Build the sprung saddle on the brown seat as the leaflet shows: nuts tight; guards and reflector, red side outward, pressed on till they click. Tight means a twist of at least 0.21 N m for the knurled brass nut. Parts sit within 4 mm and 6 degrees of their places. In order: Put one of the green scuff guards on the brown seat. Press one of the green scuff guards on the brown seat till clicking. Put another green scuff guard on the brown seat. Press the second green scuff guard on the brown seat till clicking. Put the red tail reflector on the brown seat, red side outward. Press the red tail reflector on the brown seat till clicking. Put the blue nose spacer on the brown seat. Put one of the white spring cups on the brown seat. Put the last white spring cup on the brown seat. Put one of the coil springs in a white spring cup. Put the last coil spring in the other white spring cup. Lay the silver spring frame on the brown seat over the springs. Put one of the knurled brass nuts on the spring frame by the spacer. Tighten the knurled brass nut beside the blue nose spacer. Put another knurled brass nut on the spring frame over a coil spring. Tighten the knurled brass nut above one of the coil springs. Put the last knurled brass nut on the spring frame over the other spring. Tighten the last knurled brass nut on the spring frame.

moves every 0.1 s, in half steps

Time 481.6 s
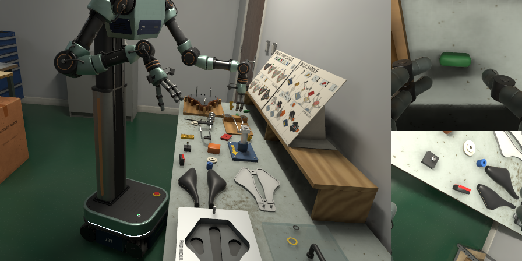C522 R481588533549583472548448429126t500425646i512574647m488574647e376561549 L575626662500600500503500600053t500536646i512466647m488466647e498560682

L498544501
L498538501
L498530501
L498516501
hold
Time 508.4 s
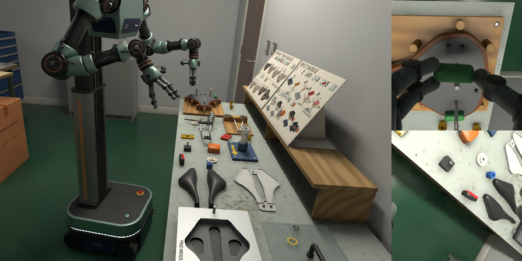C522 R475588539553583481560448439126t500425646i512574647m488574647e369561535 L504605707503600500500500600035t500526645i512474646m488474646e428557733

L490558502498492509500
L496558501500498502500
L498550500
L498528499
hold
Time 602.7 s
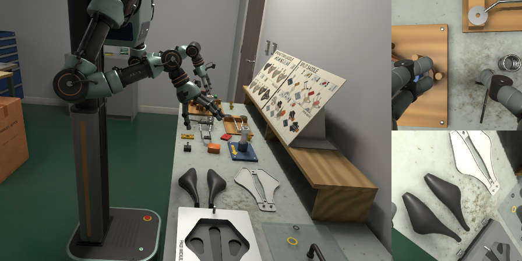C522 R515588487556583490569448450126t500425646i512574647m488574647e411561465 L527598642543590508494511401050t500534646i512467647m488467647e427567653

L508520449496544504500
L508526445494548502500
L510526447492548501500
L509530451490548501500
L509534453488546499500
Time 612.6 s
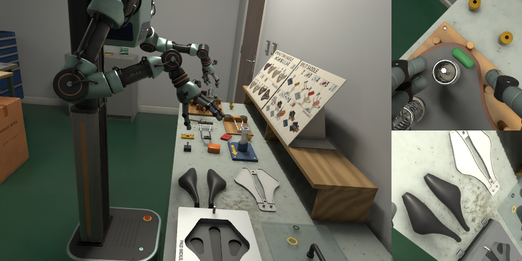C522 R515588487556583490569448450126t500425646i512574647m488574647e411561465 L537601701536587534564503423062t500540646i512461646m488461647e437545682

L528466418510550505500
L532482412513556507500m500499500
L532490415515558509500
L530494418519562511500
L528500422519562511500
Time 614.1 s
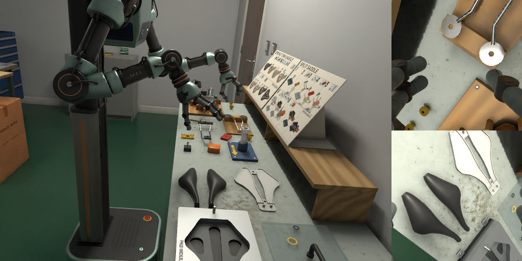C522 R515588486555583490569448450126t500425646i512574647m488574647e411561465 L562604638538592507416537460063t500540646i512461646m488461647e460569634

L527520436509546535500
L528524440505540538500
L524526444501536538500
L522530446499534538500
L515534461498526528500
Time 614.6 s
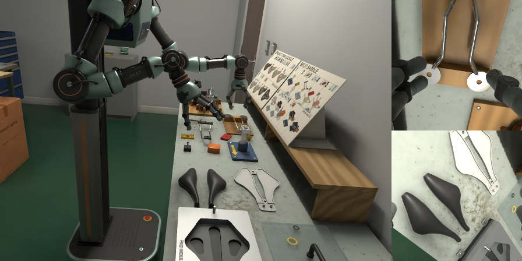C522 R515588486555583490569448450126t500425646i512574647m488574647e411561465 L568612623505600501400505494063t500540646i512461646m488461647e483559621

L508538475497516518500
L501526490499508508500
hold
hold
hold
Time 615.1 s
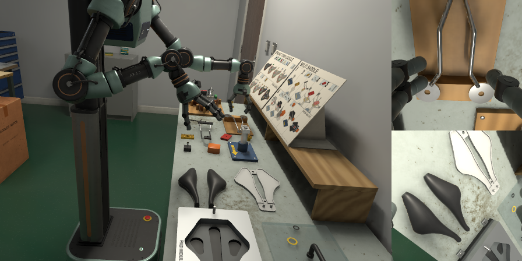C522 R515588486556583490569448450126t500425646i512574647m488574647e411561465 L569617620500600500400500499063t500540646i512461646m488461647e489554620

hold
hold
L498500502
L498500504
hold
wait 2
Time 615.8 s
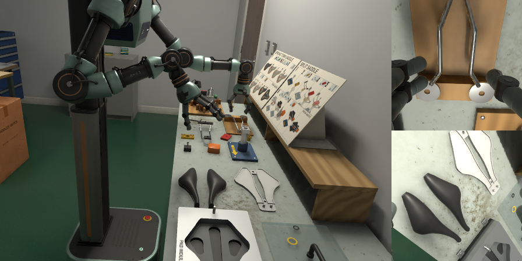C522 R515588486555583490569448450126t500425646i512574647m488574647e411561465 L569617621500600500400500499063t500540646i512461646m488461647e489554620

L498512500
L500526500500498500500
L498534500
L500532500500498498500
L498530500
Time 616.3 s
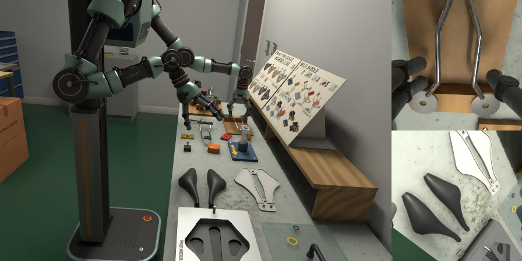C522 R515588486555583490569448450126t500425646i512574647m488574647e411561465 L570625621500600500400500497063t500540646i512461646m488461647e490553620

L498524500
L496514500
hold
hold
hold
Lt500495500i500505500m500505500
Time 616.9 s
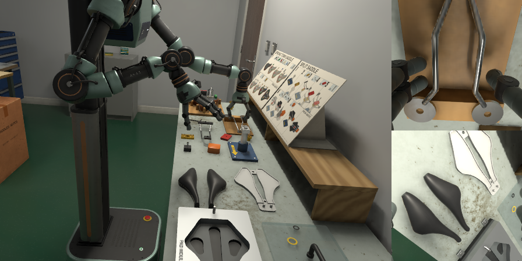C522 R515588486555583490569448450126t500425646i512574647m488574647e411561465 L569628621500600500400500497063t500540646i512461646m488461647e491552620

hold
Lt500495500i500505500m500505500
Lt500495500i500505500m500505500
Lt500495500i500505500m500505500
Lt500495500i500505500m500505500
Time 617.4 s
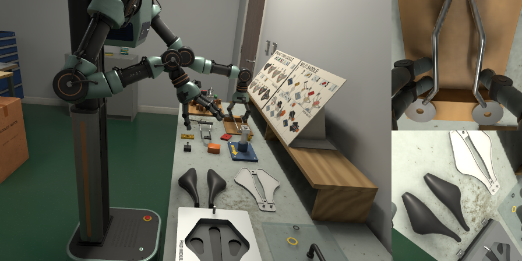C522 R515588486555583490569448450126t500425646i512574647m488574647e411561465 L569628621500600500400500498048t500533646i512468647m488468647e491552620

Lt500496499i500502500m500503499
Lt500488497i500508498m500509498
Lt500480494i500515497m500515496
Lt500478493i500517496m500518496
Lt500477493i500518496m500518496
Lt500478493
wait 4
L498496500
hold
hold
L498480500
L498462502
L496440504500500498500
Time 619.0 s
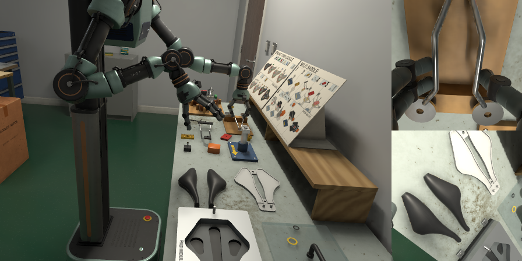C522 R515588486555583490569448450126t500425646i512574647m488574647e411561465 L569623621501600500400501498045t500531645i512469646m488469646e490553620

L491426511500500494500
L480430528501500486500
L469442542504500478500
L460454555504500472500
L453456568506498468500
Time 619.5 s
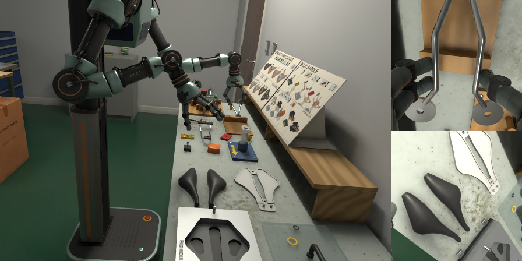C522 R515588486555583491569448450126t500425646i512574647m488574647e411561465 L563607631520598503402520498045t500531645i512469646m488469647e476564625

L447458578508498471500
L446462584509500479500
L442464588507500487500
L444470586508500493500
L444474590508500499500
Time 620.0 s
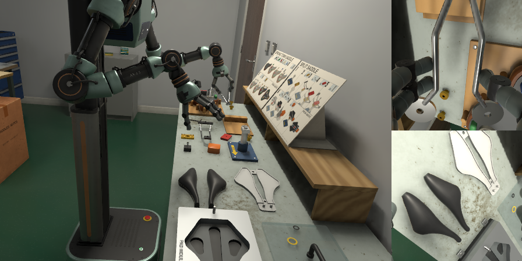C522 R515588487555583490569448450126t500425646i512574647m488574647e411561465 L549598654534594510406534499045t500531645i512469646m488469647e454567648

L442476592506498504500
L442478590505498508500
L440482592503498514500
L442488590497500520500
L448496588492500525500
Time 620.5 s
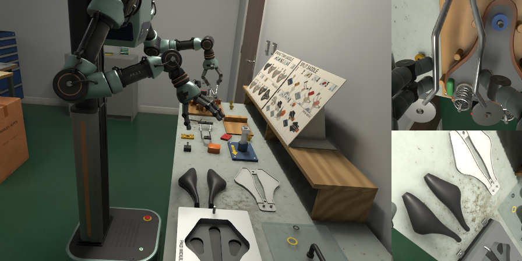C522 R515588487556583490569448450126t500425646i512574647m488574647e411561465 L533595678522597511402522499045t500531645i512469646m488469647e442550678

L454502582488500529500
L457506571484498531500
L466516553486500527500
L478530530491500517500
L489532509
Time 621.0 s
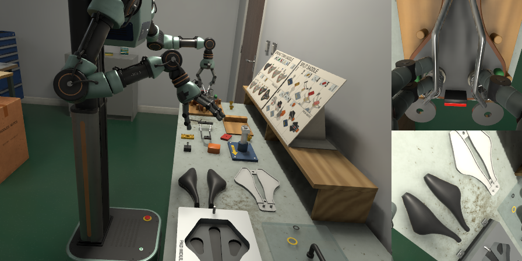C522 R515588487555583490569448450126t500425646i512574647m488574647e411561465 L525601692500600500400500497045t500531645i512469646m488469647e445542684

hold
L498500498
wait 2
L498496498
hold
L498496496
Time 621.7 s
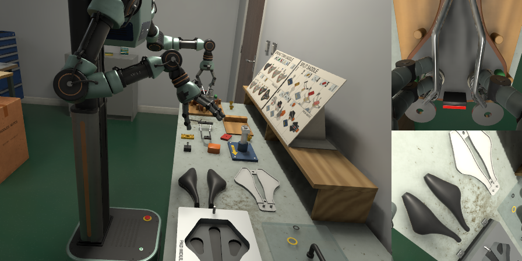C522 R515588487555583490569448450126t500425646i512574647m488574647e411561465 L525602693501600501400501497045t500531645i512469646m488469647e445543683

hold
hold
hold
L496504498500502500500
L494512496
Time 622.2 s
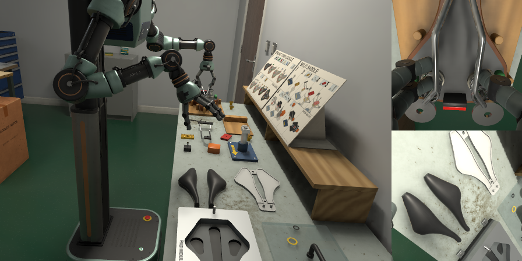C522 R515588487555583490569448450126t500425646i512574647m488574647e411561465 L524603692501600501400501498045t500531645i512469646m488469647e445543683

L494516496
L498514498
L500512500
L498512498
L498512498
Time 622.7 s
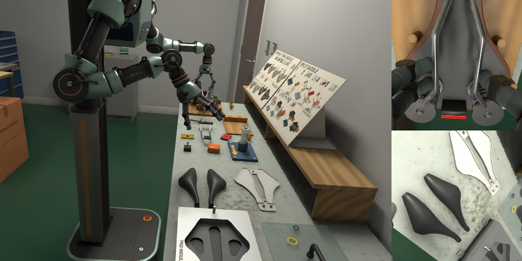C522 R515588487555583490569448450126t500425646i512574647m488574647e411561465 L524608692501600500400501498045t500531645i512469646m488469647e445546681

L498512498
L498506498
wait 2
Lt500483496i500513497m500514497
Lt500494499i500505499m500505499
Lt500501500i500499500m500499500
Lt500502500i500498500m500498500
Lt500503500i500497500m500497500
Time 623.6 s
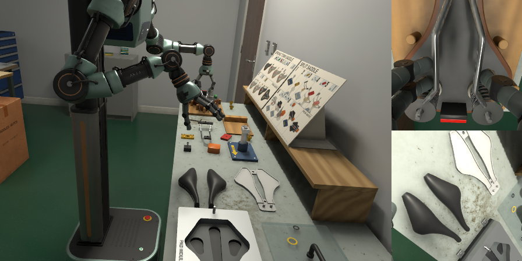C522 R515588487555583490569448450126t500425646i512574647m488574647e411561465 L524609692501600501400501498050t500534645i512467646m488467647e445547680

Lt500504500i500496500m500496500
Lt500504500i500496500m500496500
hold
Li500499500m500499500
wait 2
L498478498t500492500i500508500m500508500
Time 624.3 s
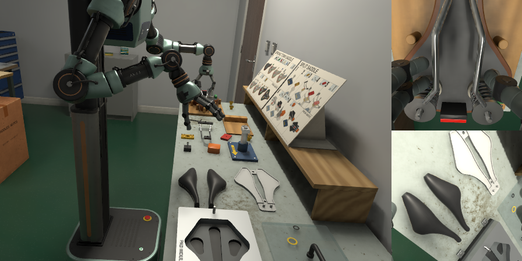C522 R515588487555583490569448450126t500425646i512574647m488574647e411561465 L524609692501600501400501498058t500538645i512463646m488463647e445547680

L500458498502502498500t500497500i500502500m500502500
L505452490507506489500t500488498i500509499m500509499
L511458479513512481500t500495500i500505500m500505500
L514472471516514475500t500496500m500505500
L516484471516516475500t500501500m500501500
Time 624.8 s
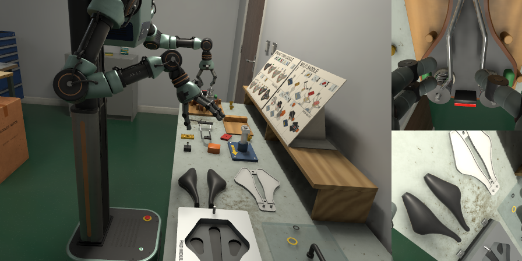C522 R515588487556583490569448450126t500425646i512574647m488574647e411561465 L527600689513599509401512506040t500528645i512471646m488472646e440541685

L518490471518516475500t500489497i500508498m500508498
L518492471518516477500t500498500i500503500m500503500
L518492471520516476500t500494499i500505499m500505499
L518492473520514476500t500504502i500499501m500499501
L514494477517512481500
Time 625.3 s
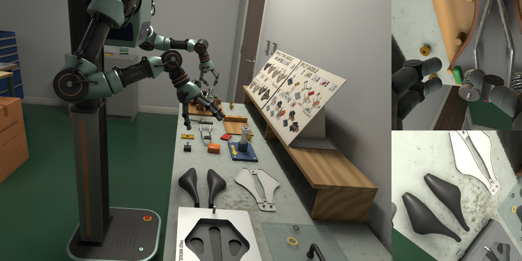C522 R515588487555583490569448450126t500425646i512574647m488574647e411561465 L533598682536591522408531524029t500523644i512476646m488477646e433544683

L509494481511508487500i500498501m500498501
L503496490506504494500
hold
L498498500
hold
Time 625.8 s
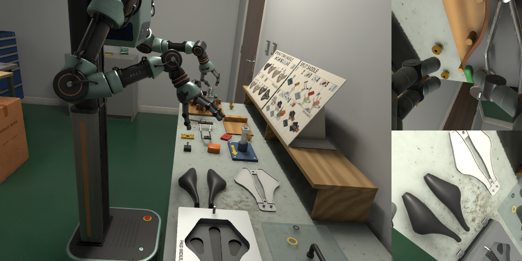C522 R515588487555583490569448450126t500425646i512574647m488574647e411561465 L534597680542587525411534529034t500526646i512475647m488475647e432546681

B500500499
B500498492
B500496479
B500493465
B500490452
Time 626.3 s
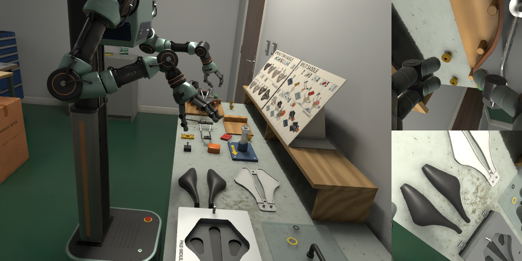C522 R511588480555583487566448446126t500425646i512574647m488574647e406561464 L541597672543587522412535534034t500526646i512475647m488475647e439546679

B499487440
L497496494502500498500 B499485431
B499484426
B499485426
B499485429
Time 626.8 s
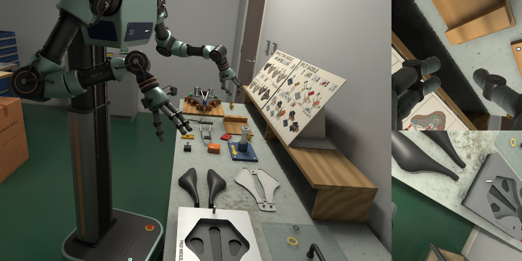C522 R487588452550583474551448431126t500425646i512574647m488574647e381561462 L564597630548587512424535555034t500526646i512475647m488475647e466546663

L499498503 B499486432
B499488440
B499490451
B500493466
B500496481
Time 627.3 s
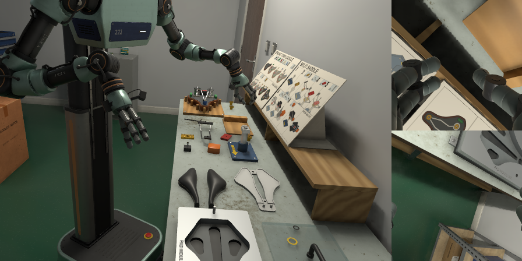C522 R463588434544583465536448423126t500425646i512574647m488574647e362561466 L574597593550587502436535569034t500526646i512475647m488475647e485546645

hold
hold
hold
hold
hold
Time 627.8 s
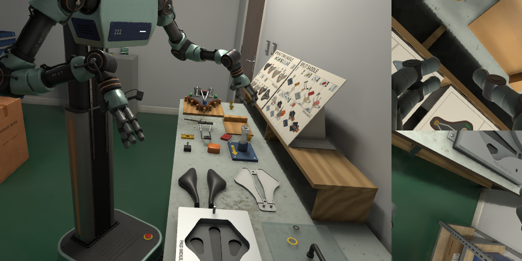C522 R462588434543583464535448422126t500425646i512574647m488574647e361561466 L575597592550587501437535569034t500526646i512475647m488475647e486546644

hold
L501506494502502506500
L504516488503506512500
L504528478503510519500
L504534471505512526500
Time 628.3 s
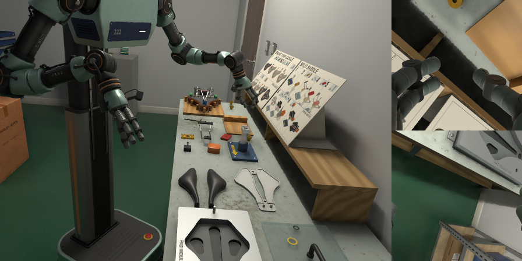C522 R462588434543583464535448422126t500425646i512574647m488574647e361561466 L575601589542591501437529572034t500526646i512475647m488475647e488552637

L505538465506514530500
L505538465506514530500
L507540467503514529500
L507542467503516529500
L507544467502516528500
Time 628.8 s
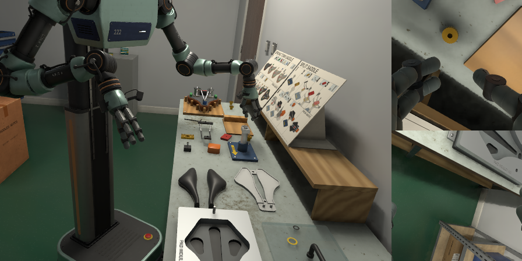C522 R462588434543583464535448422126t500425646i512574647m488574647e361561466 L577612580516599500443509581034t500526646i512475647m488475647e496561614

L507548467501514526500
L504546478501510519500
L501542487501506512500
L498524497
L497506499
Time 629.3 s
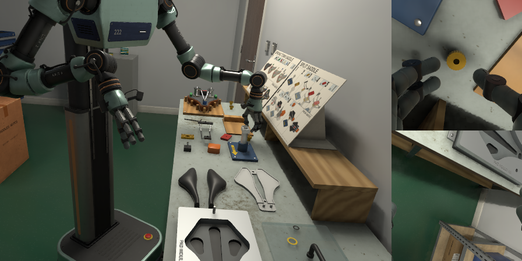C522 R462588434543583464535448422126t500425646i512574647m488574647e361561466 L578623575500600500449500586034t500526646i512475647m488475647e503561601

L498498501500500500500
L498498501
hold
hold
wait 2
L499498503
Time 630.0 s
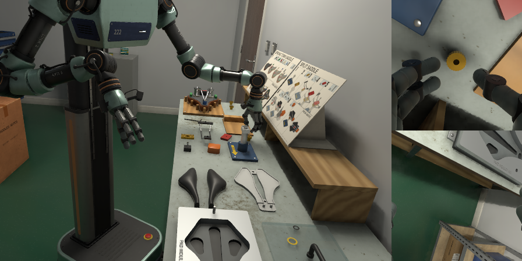C522 R462588434543583464535448422126t500425646i512574647m488574647e361561466 L578623575500600500449500586034t500526646i512475647m488475647e503561601

hold
hold
hold
L498514501
L498528501
L497536499
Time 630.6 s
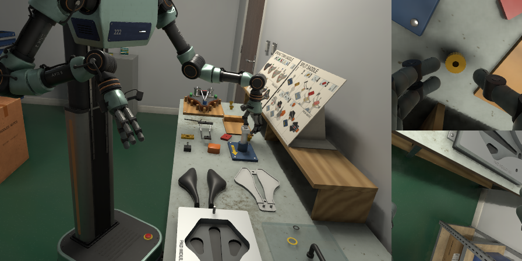C522 R462588434543583464535448422126t500425646i512574647m488574647e361561466 L578627575500600500449500586034t500526646i512475647m488475647e503561600

L498536501
L498534501
L498524501
L497514499
hold
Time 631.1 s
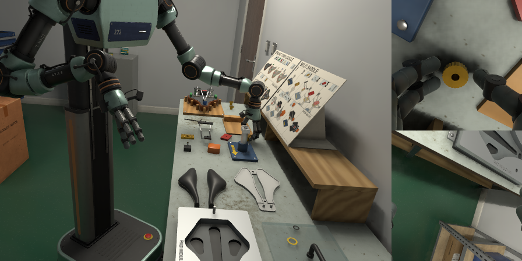C522 R462588434543583464535448422126t500425646i512574647m488574647e361561466 L578635575500600500449500586034t500526646i512475647m488475647e503561597

hold
hold
Lt500495500i500505500m500505500
hold
Lt500495500i500505500m500505500
Lt500495500i500505500m500505500
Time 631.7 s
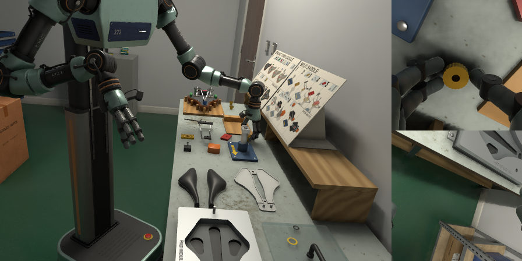C522 R462588434543583464535448422126t500425646i512574647m488574647e361561466 L578635575500600500449500586025t500522646i512479647m488479647e503561597

Lt500495500i500505500m500505500
Lt500500499i500505500m500501500
Lt500498499i500501499m500502499
Lt500492497i500504498m500505498
Lt500487496i500507497m500509497
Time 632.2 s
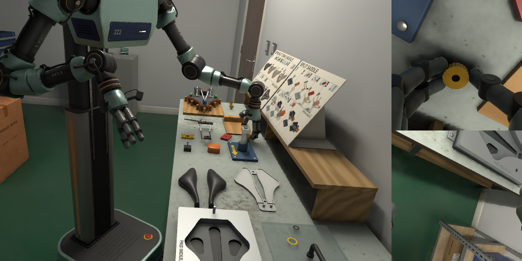C522 R462588434543583464535448422126t500425646i512574647m488574647e361561466 L578635575500600500449500586022t500520646i512482646m488481647e503561597

Lt500485495i500509497m500511497
Lm500511496
Lt500487495i500510497
hold
hold
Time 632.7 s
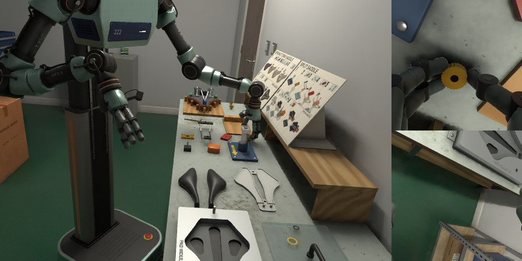C522 R462588434543583464535448422126t500425646i512574647m488574647e361561466 L578635575500600500449500586019t500518645i512483646m488481647e503561597

L498484501
L498466501499498498500
L497446502499490496500
L491436504498478494500
L487442509498462489500
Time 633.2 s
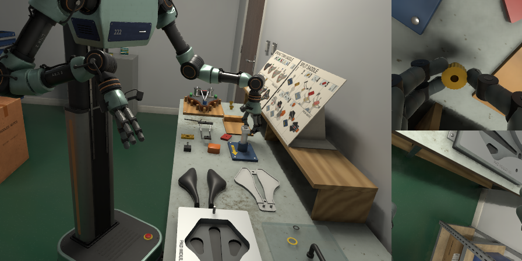C522 R462588434543583464535448422126t500425646i512574647m488574647e361561466 L578625575503600500442502582019t500518645i512483646m488481647e501562602

L482452512494446484500
L479458512492438481500
L479460512491436482500
L481460511488438482500
L482460512485436481500
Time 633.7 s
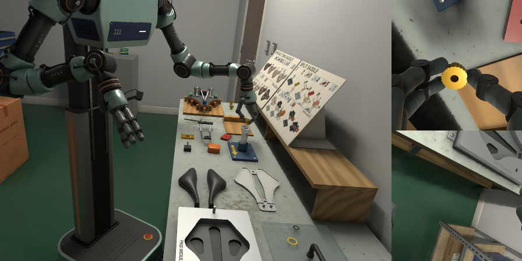C522 R462588434543583464535448422126t500425646i512574647m488574647e361561466 L573614578519598499410518540019t500518645i512483646m488481647e492563616

L480462513483438482500
L479462512482438483500
L479462512479440483500
L479460512478440481500
L479462512476442482500
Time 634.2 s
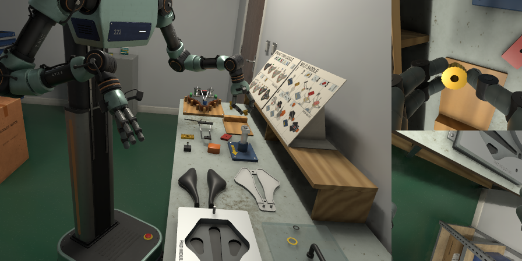C522 R462588434543583464535448422126t500425646i512574647m488574647e361561466 L569604581537593498408536482019t500518645i512483646m488481647e484558631

L481464511474444483500
L485470510477454487500
L488476508482466491500
L493486504489482495500
hold
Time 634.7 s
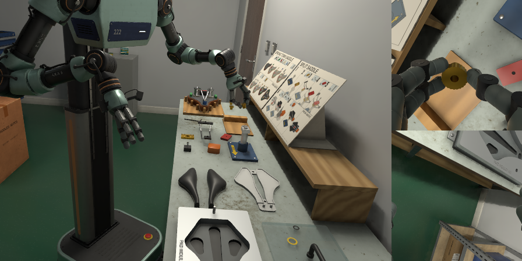C522 R462588434543583464535448422126t500425646i512574647m488574647e361561466 L566597583547588497426538445019t500518645i512483646m488481647e482551641

hold
hold
L497498499 B498502500
B492507500
B483513500
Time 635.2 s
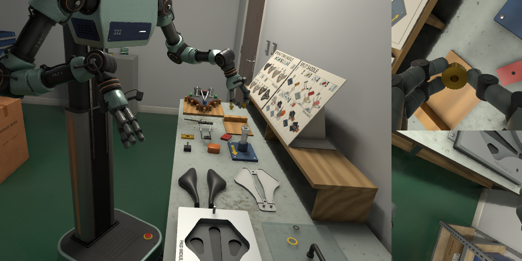C522 R462589434543583464535448422126t500425646i512574647m488574647e361561468 L565597584547588497426538445019t500518645i512483646m488481647e481551643

B474521499
B466528499
B459533500
B454537500
B451540500
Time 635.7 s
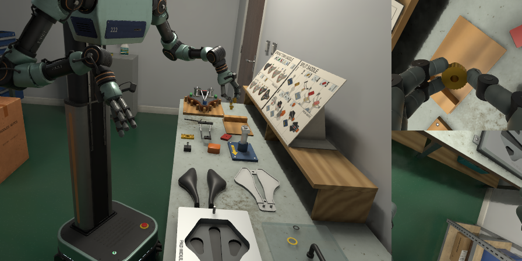C522 R452588457543583464535448422126t500425646i512574647m488574647e351561490 L556597607547588497426538445019t500518645i512483646m488481647e472550665

B448542499
B448542499
B448542499
B452539500
B455536500
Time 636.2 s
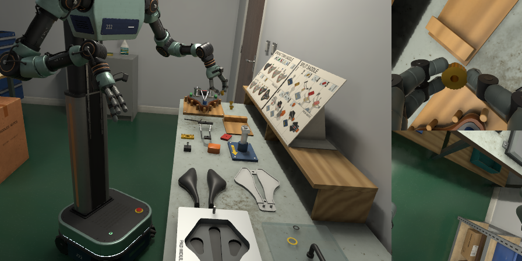C522 R439588490543583464535448422126t500425646i512574647m488574647e338561523 L543597639547588497426538445019t500518645i512483646m488481647e459551697

B462531500
B468525500
B476519500
B485512499
hold
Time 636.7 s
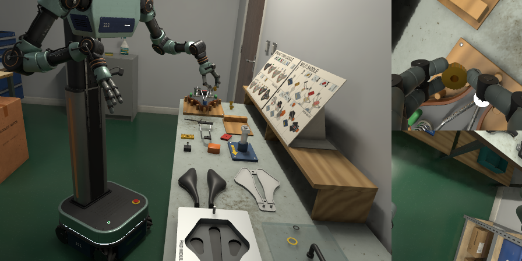C522 R431588509543582464535447422126t500425646i512574647m488574647e330561541 L535597658548588496426538445019t500518645i512483646m488481647e452551715

hold
hold
L499500498493486504500 B499500500
L493500507487472509500
L486502515480456516500
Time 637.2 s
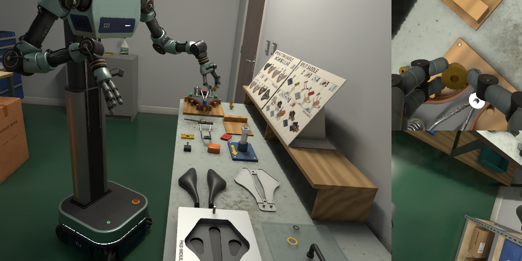C522 R431589507543583464535448422126t500425646i512574647m488574647e330561541 L535597657546589497429534439019t500518645i512483646m488481647e453550716

L486502515477446520500
L488504511477438523500
L487504506479438522500
L487504509481434522500
L487502509483434521500
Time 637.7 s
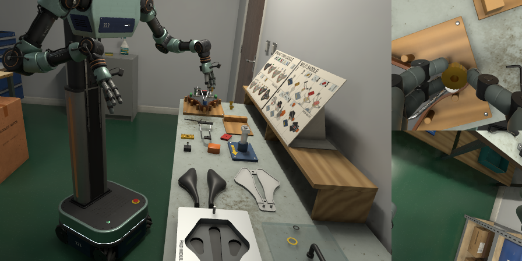C522 R431588508543583464535448422126t500425646i512574647m488574647e330561541 L531599661528596499472507404019t500518645i512483646m488481647e457549716

L485504510485434520500
L486504512489434520500
L486504512492436520500
L485504510493434522500
L485506510496434519500
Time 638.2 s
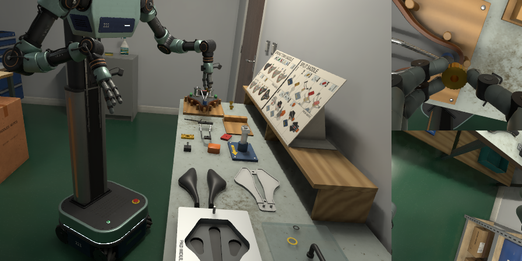C522 R431588508543583464535448422126t500425646i512574647m488574647e330561541 L527601663509600500533497406019t500518645i512483646m488481647e460549713

L487512509500440517500
L490526507499460513500
L495536503499482506500
L497528502
hold
